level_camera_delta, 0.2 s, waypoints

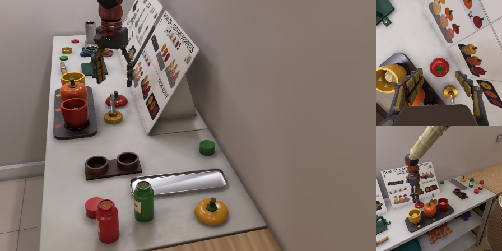R -227 542 1173, -1 100 0, 96 0 -28, 91. Camera 630, 2 52 85, 100 -4 0

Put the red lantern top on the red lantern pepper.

R500507501501500499500
